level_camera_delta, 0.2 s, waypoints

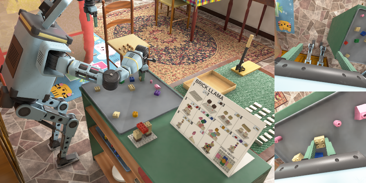R 29 1011 1434, 0 100 0, 41 0 -91, 30. L -315 719 1689, 0 100 0, 54 0 -84, 110. Base. Camera 1036, 0 62 78, 100 0 0

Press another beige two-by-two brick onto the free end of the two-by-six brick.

R499478497500500500470 B500500500
